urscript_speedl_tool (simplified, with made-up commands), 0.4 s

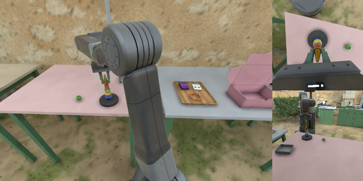R -176 361 580, 0 100 0, -97 0 -26, 25. Base. Camera 510, 0 59 80, 100 0 0

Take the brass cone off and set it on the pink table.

speedl(in_tool([0.001, 0.000, -0.056, 0.01, 0.00, -0.10]), a=5)
rq_move(222)
set_base([0.000, 0.000, 0.000])
